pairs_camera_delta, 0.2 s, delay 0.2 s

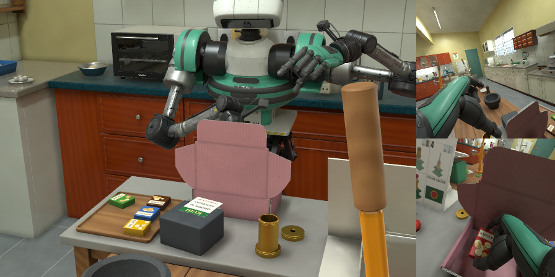R 120 109 1422, 40 90 18, -32 32 -89, 48, tips 15 4 124, 15 88 126, 6 45 63, -10 43 56, -22 42 51. L 196 -139 1252, -67 73 13, 45 26 85, 72, tips 15 12 123, 15 -106 124, 6 -43 74, -10 -40 66, -21 -39 60. Base. Camera 655, -1 -95 -32

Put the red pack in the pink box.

R: position x=+12 y=+61 z=+18 rotation rx=-0.1 ry=+0.1 rz=-0.4 grip=-15 thumb thumb_x=+1 thumb_y=+12 thumb_z=+0 index index_x=+0 index_y=-12 index_z=+0 middle middle_x=+0 middle_y=+0 middle_z=+0 ring ring_x=+0 ring_y=-1 ring_z=+0 little little_x=+1 little_y=-1 little_z=+1 | L: position x=-1 y=-9 z=+7 rotation rx=-4.0 ry=+15.3 rz=+7.0 grip=-1 thumb thumb_x=+0 thumb_y=+0 thumb_z=+0 index index_x=+0 index_y=+0 index_z=+0 middle middle_x=+0 middle_y=+0 middle_z=+0 ring ring_x=+0 ring_y=+0 ring_z=+0 little little_x=+0 little_y=+0 little_z=+0 | base forward=+0 left=+0 turn_left=+0.0
